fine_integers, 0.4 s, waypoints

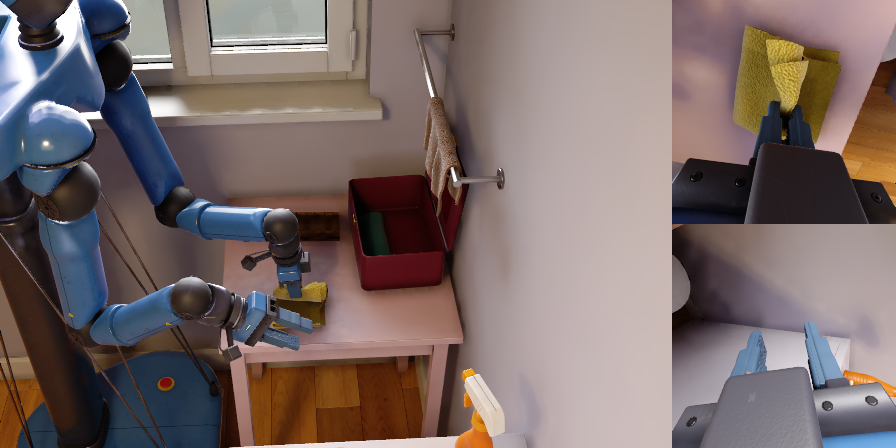R 477 -314 251, 87 1 -50, 50 0 87, 42. L 468 -23 75, 11 12 -99, -2 -99 -12, 10. Base. Camera 495 -1392 1468, 4 75 -66, 100 -5 0
47696,-31447,25089,15806,15906,9227,4245,46752,-2346,7467,-30138,366,-1651,1021,0,0,0

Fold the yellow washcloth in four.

47703,-31453,25082,15805,15908,9233,4245,46633,-4746,4614,-28670,67,-349,592,-13,0,0
